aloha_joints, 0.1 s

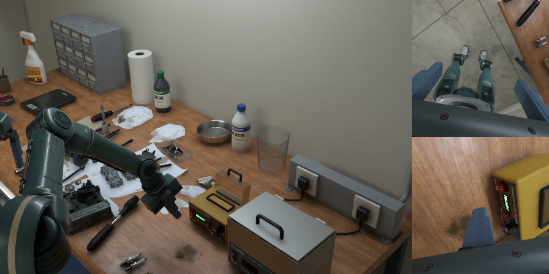R joints 107 -14 142 87 49 23 96, 522 -416 88, 15 -38 -91, 63 -67 39, 0. L joints 116 14 -83 98 -63 99 -92, 353 -10 389, 0 0 -100, 0 -100 0, 110. Torso joints 491. Camera -593 -571 1016, 86 5 -51, 4 -100 -3
[2.019, 0.242, -1.442, 1.713, -1.101, 1.728, -1.604, 1.00, 1.864, -0.243, 2.474, 1.513, 0.862, 0.408, 1.683, 0.00, 0.491]

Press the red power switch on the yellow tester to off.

[2.019, 0.242, -1.442, 1.713, -1.101, 1.728, -1.604, 1.00, 1.810, -0.243, 2.480, 1.477, 0.866, 0.361, 1.668, 0.00, 0.491]
